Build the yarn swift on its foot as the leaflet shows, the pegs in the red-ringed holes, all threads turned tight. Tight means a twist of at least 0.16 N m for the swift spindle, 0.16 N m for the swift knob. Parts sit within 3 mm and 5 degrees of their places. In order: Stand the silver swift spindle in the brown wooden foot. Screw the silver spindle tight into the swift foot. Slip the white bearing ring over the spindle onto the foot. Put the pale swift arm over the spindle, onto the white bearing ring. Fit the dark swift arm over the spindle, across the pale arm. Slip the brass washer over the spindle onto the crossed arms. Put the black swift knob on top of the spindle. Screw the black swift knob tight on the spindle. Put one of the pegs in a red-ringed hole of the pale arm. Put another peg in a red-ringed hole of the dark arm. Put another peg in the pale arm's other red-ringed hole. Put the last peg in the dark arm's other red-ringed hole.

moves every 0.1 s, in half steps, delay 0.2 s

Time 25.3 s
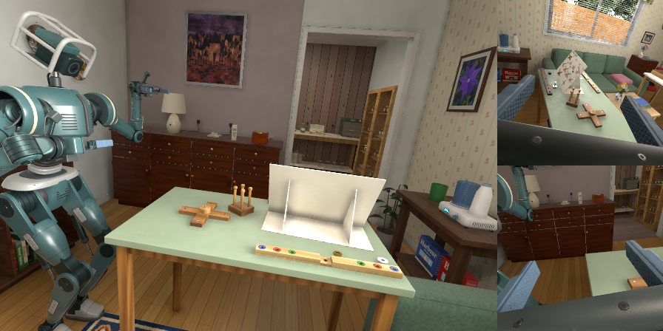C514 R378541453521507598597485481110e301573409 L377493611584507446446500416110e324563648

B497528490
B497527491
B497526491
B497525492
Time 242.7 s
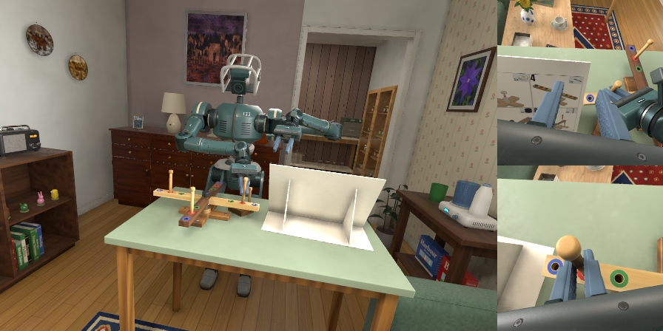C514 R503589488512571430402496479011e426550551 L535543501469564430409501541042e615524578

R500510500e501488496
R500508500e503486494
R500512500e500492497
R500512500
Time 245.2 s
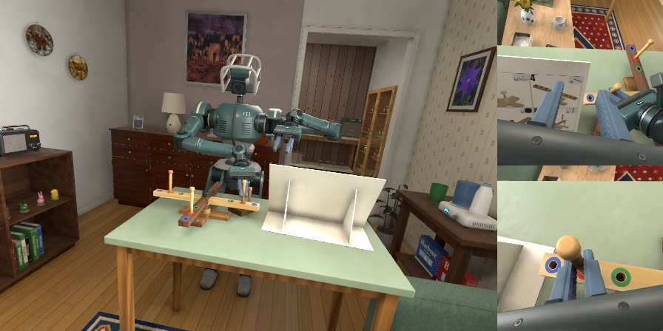C514 R503591488514569429402499480011e424549551 L535543501469564430409501541042e615524578

R500500500500500500521
hold
hold
hold
R499498501
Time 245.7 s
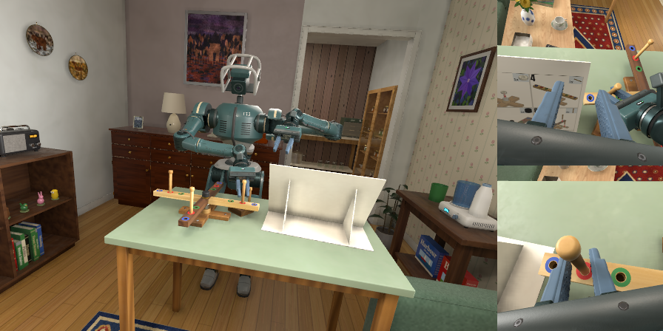C514 R503591488514569429402499480032e424549551 L535543501469564430409501541042e615524578

R497488509
R495476520
R494460538500494500500
R492450555500484500500
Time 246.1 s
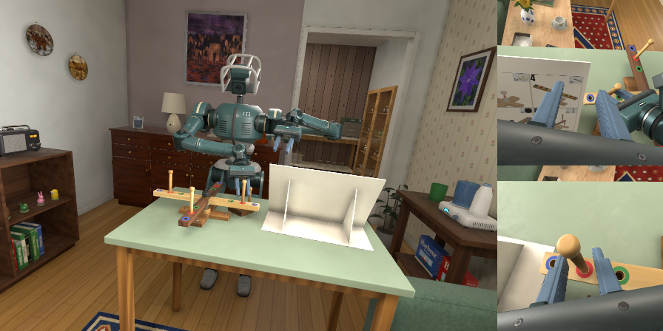C514 R502589490514569429402499480032e423548551 L535543501469564430409501541042e615524578

R491456574501468499500
R495472584501454499500
R504492581500446500500
R510506568501444501500e444486513
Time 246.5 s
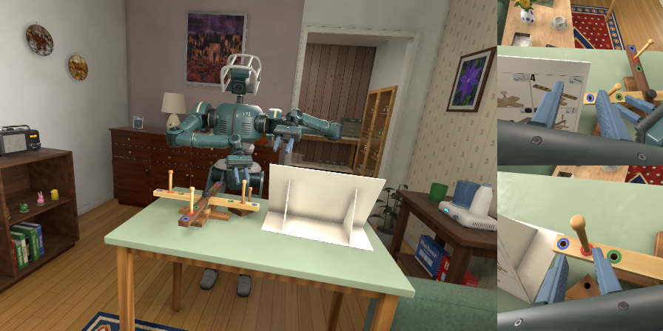C514 R501581502526569432407500464032e415545551 L535543501469564430409501541042e615524578

R520522546501444501500
R523530528500448500500
R523530519501458499500
R516522518501472499500
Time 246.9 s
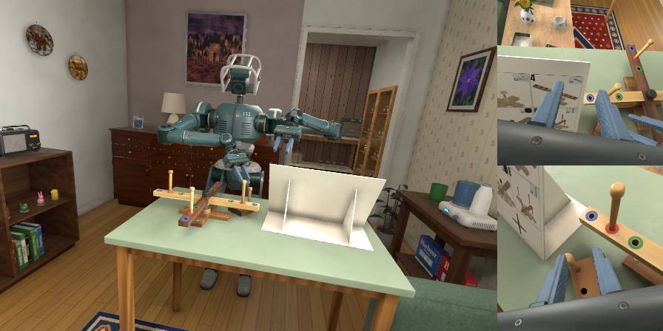C514 R505583515552569450430500428032e402544554 L535543501469564430409501541042e615524578

R509510514500484500500
R503506506
hold
hold
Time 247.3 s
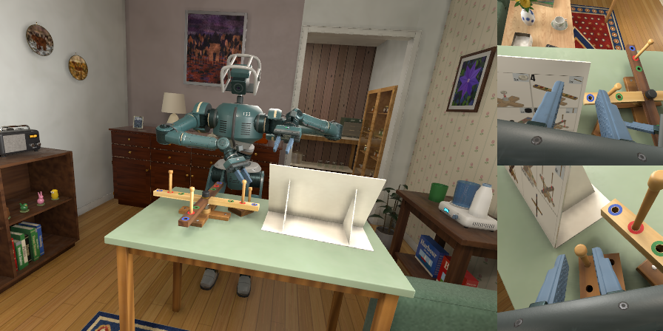C514 R507586517558569458441500419032e401544555 L535543501469564430409501541042e615524578

R504516496
R508534494
R512550490
R514556488e520528502
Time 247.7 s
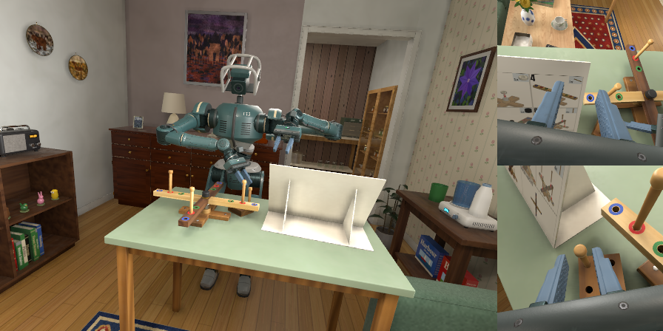C514 R508590517558570458441500419032e402546555 L535543501469564430409501541042e615524578

R517560488e523528502
R517558488e524530504
R512548490e521526504
R510534493e517518502
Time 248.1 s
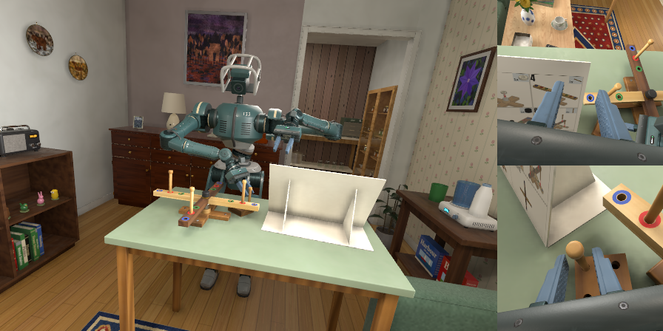C514 R511602514558569458441500419032e407552555 L535543501469564430409501541042e615524578

R506518497e509510503
Re504504501
hold
R500500500
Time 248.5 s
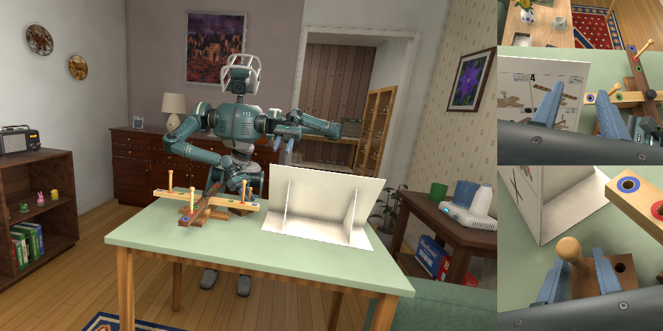C514 R512606513558569458441500419032e409554556 L535543501469564430409501541042e615524578

R500500500500502500468
hold
hold
hold
hold
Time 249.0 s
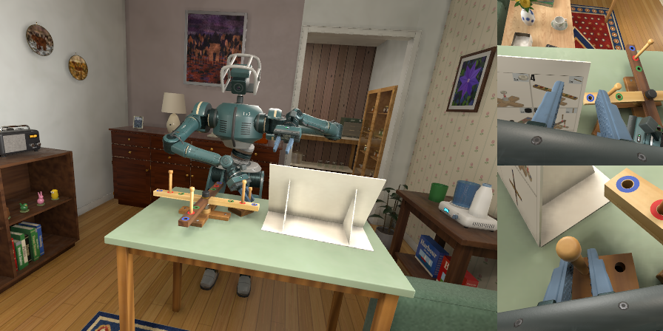C514 R512606513558569457440500420016e409555556 L535543501469564430409501541042e615524578

hold
R500498500
R500486500
R500468500
R497444500500498500500
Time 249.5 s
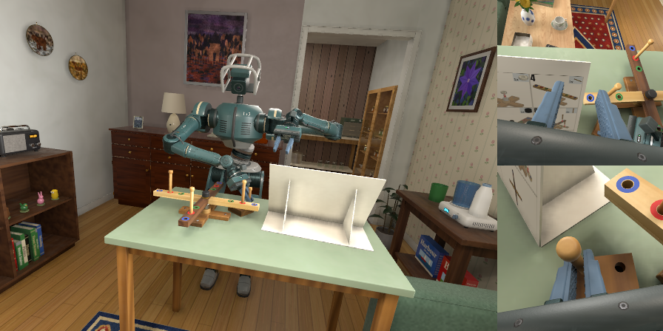C514 R512606513558569457440500420011e409555556 L535543501469564430409501541042e615524578

R490424504500496500500e480450486
R465422519497490500500e452442496
R440432534496484502500
R421448546496482502500
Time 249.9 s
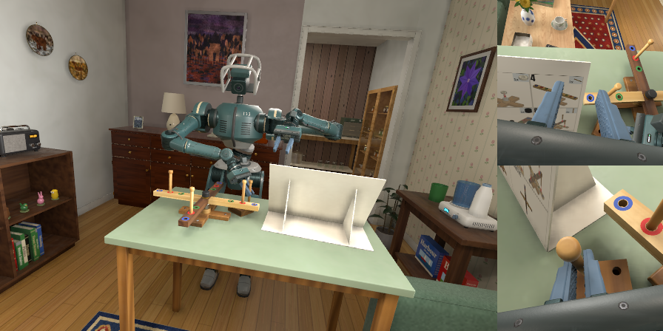C514 R511594514559569458442500419011e404545554 L535543501469564430409501541042e615524578

R414464550496484502500
R408484553497488500500e405472553
R405498553499492499500e408480565
R407504552499492501500e414482570
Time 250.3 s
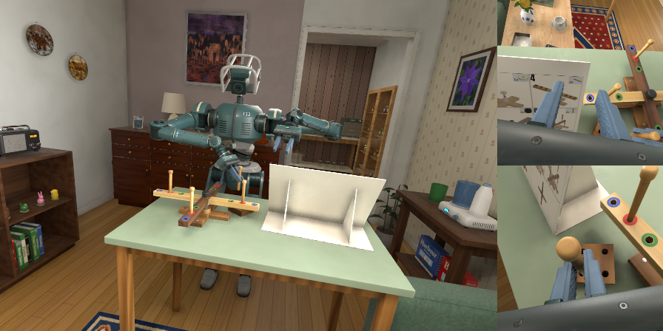C514 R497584522562569462450497413011e390539559 L535543501469564430409501541042e615524578

R414506548499490501500e423480573
R433504536499492501500e441476560
R455502524499494499500e460484545
R478502512500496500500
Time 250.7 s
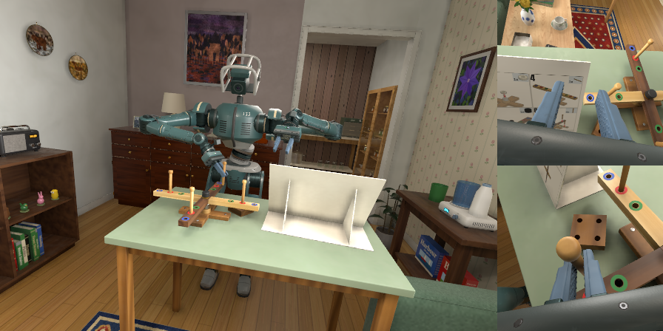C514 R476584534565568465457495410011e369533577 L535543501469564430409501541042e615524578

hold
hold
hold
hold
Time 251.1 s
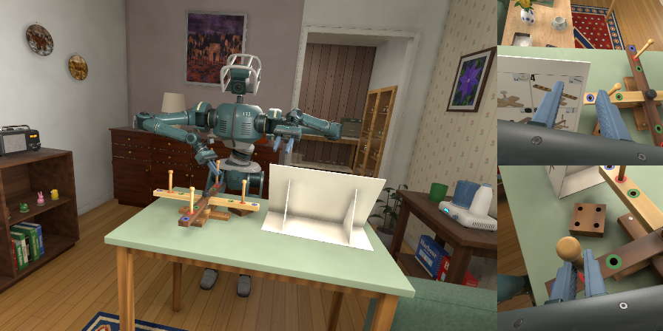C514 R472584536565568466459495409011e367532580 L535543501469564430409501541042e615524578

R500504500
R500508500
R500512500
R500512500
R500512500
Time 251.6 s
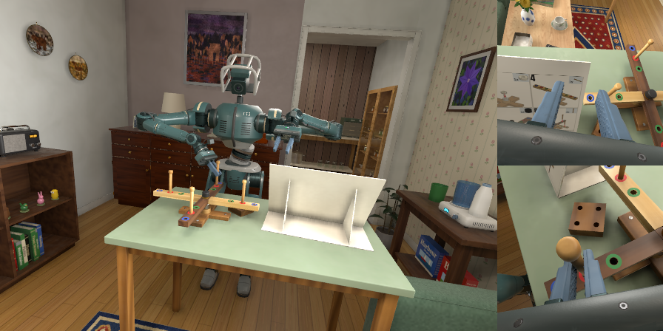C514 R472585536565568466458495409011e367533580 L535543501469564430409501541042e615524578

R500510500
R499510499
R499510499
R500510500
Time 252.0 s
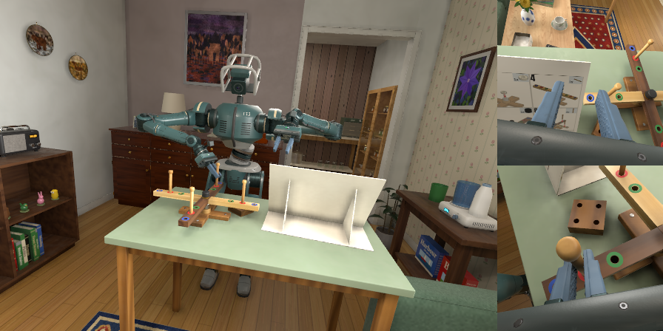C514 R472587536565568466459495409011e367534580 L535543501469564430409501541042e615524578

R500510500
R500510500
R500512500
R500512500
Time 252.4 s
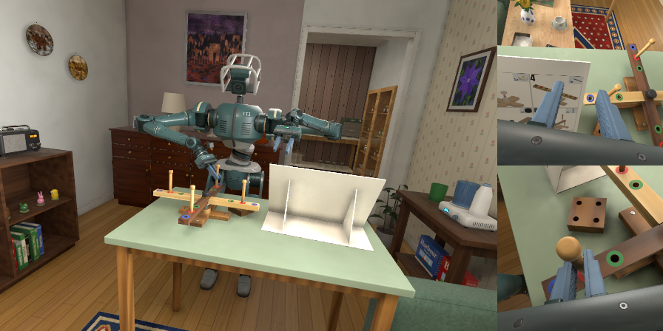C514 R472590536565568466458495409011e367536580 L535543501469564430409501541042e615524578

R500512500
R500510500
R500512500
R500512500
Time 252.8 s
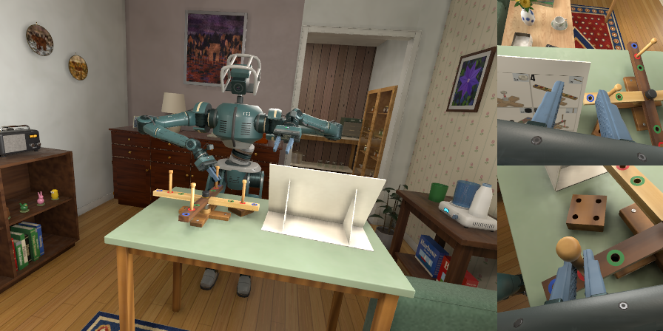C514 R472592536565568466459495409011e367537580 L535543501469564430409501541042e615524578

R500512500
R500512500
R500512500
R500510500
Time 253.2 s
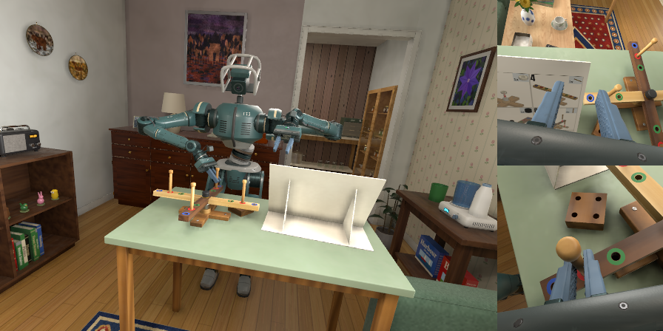C514 R472593536565568466459495409011e368538580 L535543501469564430409501541042e615524578

R500500500500500500500
hold
hold
hold
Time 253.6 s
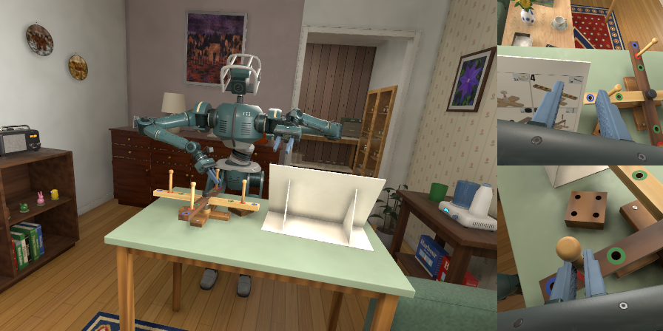C514 R472594536566567466459494409011e368539580 L535543501469564430409501541042e615524578

hold
hold
R499494499504500501500
R499486499510500501500
R497484497510500501500
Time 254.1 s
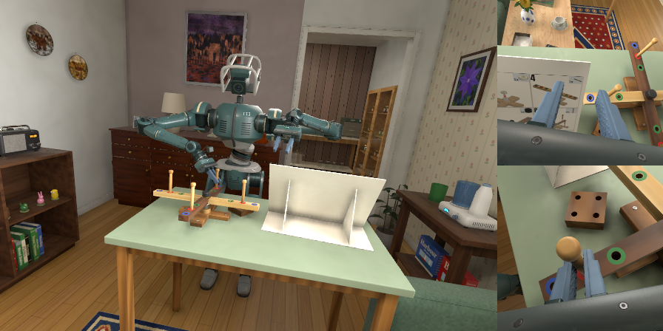C514 R472594536565568467459495409011e368538580 L535543501469564430409501541042e615524578

R500486497506500500500
R499492499503500500500
hold
hold
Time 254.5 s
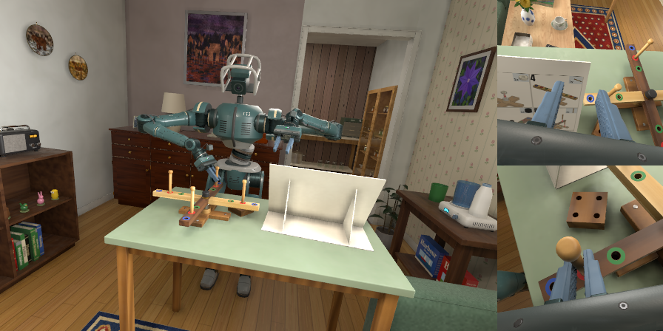C514 R472591536565570470459500409011e368535579 L535543501469564430409501541042e615524578

hold
R500500500500500500529
hold
hold
hold
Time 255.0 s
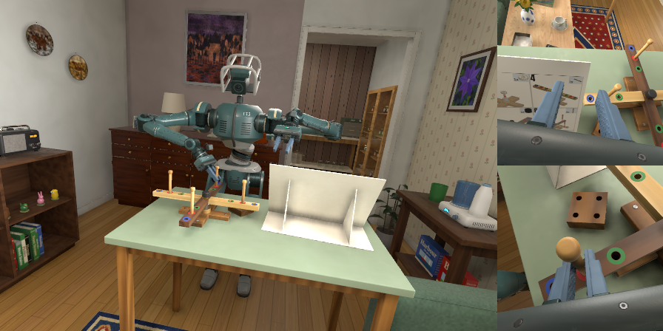C514 R471591536565570470459500409022e368535579 L535543501469564430409501541042e615524578

hold
hold
R496496502
R487486505
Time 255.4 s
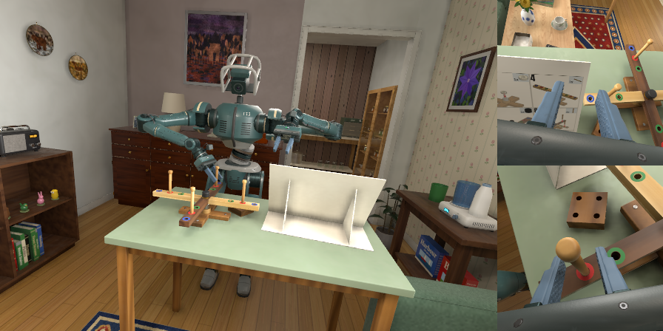C514 R471591536565570470459500409040e368535579 L535543501469564430409501541042e615524578

R478468509
R468446514
R471426513e473452535
R482406508e482446525 Le500502500
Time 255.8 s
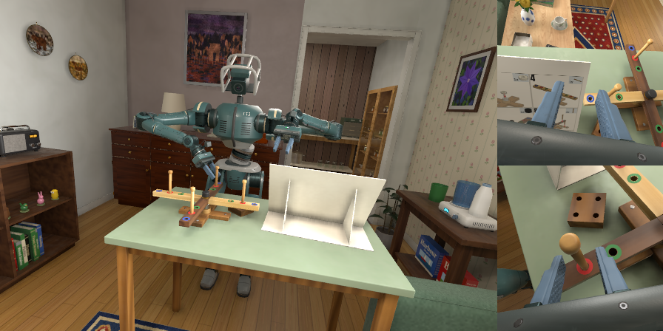C514 R467585537565570470459500409040e364531583 L535543501469564430409501541042e615524578

R492398503e489448517
R496402504e492458514
R497420503e497464509
R501442501
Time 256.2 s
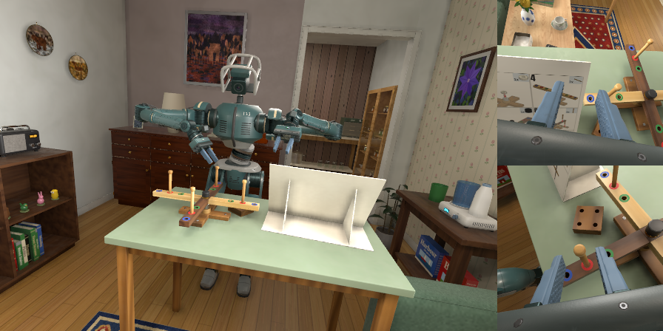C514 R464567538565570470458500409040e362523587 L535543500469564430409501541042e615524578

R503462497
hold
hold
hold
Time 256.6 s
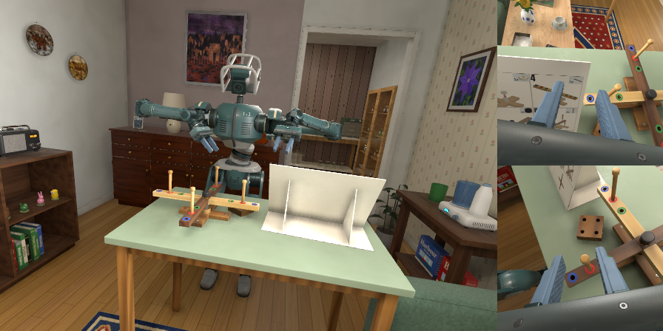C514 R465556539565570470459500409040e361517588 L535543501469564430409501541042e615524578

R500500500
hold
hold
hold
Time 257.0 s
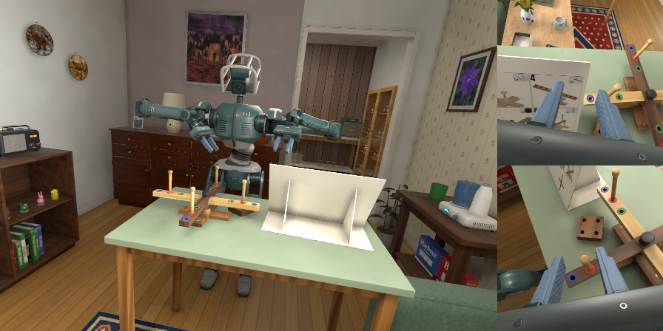C514 R465556539565570470459500409040e361517588 L535543501469564430409501541042e615524578

hold
hold
hold
hold
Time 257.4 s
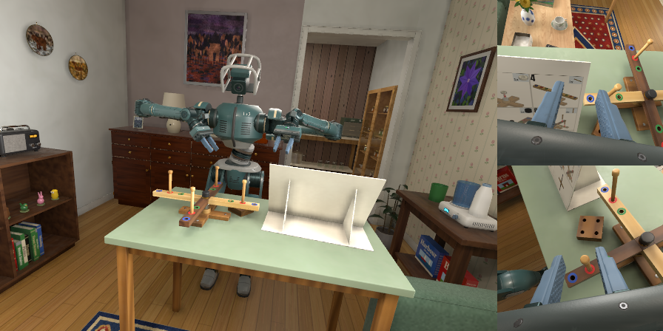C514 R465556539565570470459500409040e361517588 L535543501469564430409501541042e615524578

done
